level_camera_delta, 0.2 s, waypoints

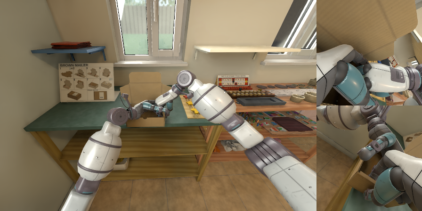R 30 407 525, 1 100 6, -100 1 -2, 4, tips 20 44 153, 29 68 154, 5 69 154. L 30 338 522, 100 4 1, 2 -29 -96, 115, tips 21 10 153, 31 -126 155, 15 -125 154. Base. Head -3 33. Camera 445, 0 54 84, 100 0 0

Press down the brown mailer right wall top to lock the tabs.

R500506501499500500496t503519493i500486495m501494497 L502536502485501500501t500500500i499500500m489497500 B500500500 E500501
